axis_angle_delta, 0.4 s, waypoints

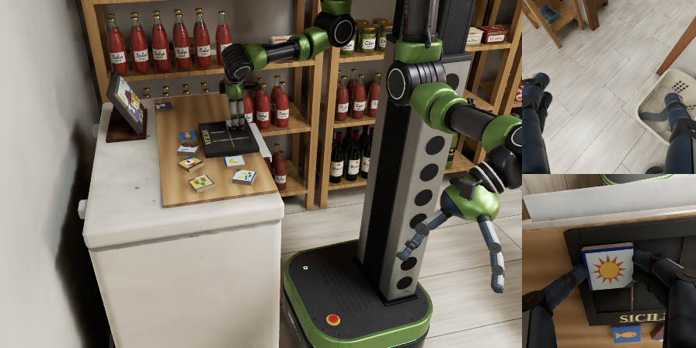R 392 -215 896, 0 -1 -100, 6 100 0, 49, tips 0 -33 145, 12 33 147, -12 33 147. L 241 653 1012, 55 50 -67, 58 -81 -13, 126, tips 0 75 145, 12 -74 147, -12 -74 147. Base. Camera 685 1091 1536, -23 -81 -53, -96 28 -1

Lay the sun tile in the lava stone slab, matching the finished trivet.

right position: 0.0 0.0 1.0; rotation: 0.93 0.34 -0.10 0.3; gripper: 5.8; thumb: 0.0 -0.5 0.0; index: 0.0 0.5 0.0; middle: 0.0 0.5 0.0
left position: 0.0 0.0 0.0
base: 0.0 0.0 0.0
